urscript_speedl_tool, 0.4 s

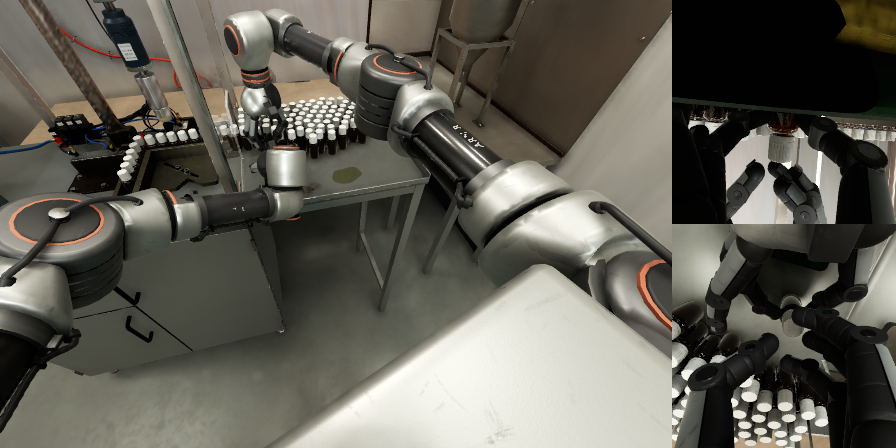R -173 406 633, 0 100 0, -84 0 -54, 20, tips 0 -14 143, 23 16 146, 0 24 146, -23 2 142. L -176 461 618, -34 53 77, -91 2 -42, 22, tips 0 21 144, 23 -78 145, 0 -19 146, -23 -78 145. Camera 1368, 0 76 65, 100 0 0

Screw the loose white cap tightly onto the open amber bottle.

speedl(in_tool([0.003, -0.012, -0.059, 0.00, -0.01, -0.19]), a=5) # right
rq_move(103) # right
set_thumb([0.000, -0.060, 0.001]) # right
set_index([0.000, 0.058, 0.001]) # right
set_middle([0.000, 0.057, 0.002]) # right
set_ring([0.000, 0.077, 0.006]) # right
speedl(in_tool([-0.001, 0.024, 0.003, 0.00, 0.00, 0.00]), a=5) # left
rq_move(241) # left
set_thumb([0.000, 0.002, 0.002]) # left
set_index([0.000, 0.000, 0.000]) # left
set_middle([0.000, -0.004, 0.002]) # left
set_ring([0.000, 0.000, 0.000]) # left
